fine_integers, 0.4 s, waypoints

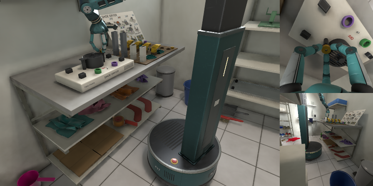R 388 369 927, -1 1 -100, -42 91 2, 27, tips 0 -22 152, 19 11 152, -18 11 152. Base. Camera -515 821 1199, 67 -54 -50, -64 -77 -2
38775,36890,92733,6810,-30604,-247,2658,0,-2189,15178,1886,1089,15195,-1827,1055,15173,0,0,0

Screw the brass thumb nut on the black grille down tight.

38790,36651,93099,11089,-28575,-2433,3627,0,-2779,15240,2286,1289,15195,-2243,1322,15257,-1,0,2
